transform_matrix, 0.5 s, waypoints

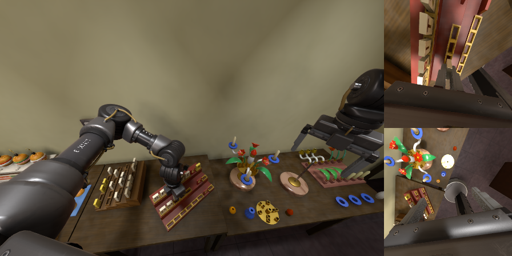R 450 -290 467, 0 0 -100, -59 -80 0, 110. L 394 160 128, 0 0 -100, -60 -80 0, 10. Camera 134 19 773, 76 17 -62, 22 -97 0
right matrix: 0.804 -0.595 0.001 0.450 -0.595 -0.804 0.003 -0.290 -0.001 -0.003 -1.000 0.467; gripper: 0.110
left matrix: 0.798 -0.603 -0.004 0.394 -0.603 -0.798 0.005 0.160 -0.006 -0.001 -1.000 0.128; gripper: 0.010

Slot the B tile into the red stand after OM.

left matrix: 0.793 -0.610 -0.002 0.394 -0.610 -0.793 0.004 0.160 -0.004 -0.002 -1.000 0.092; gripper: 0.000
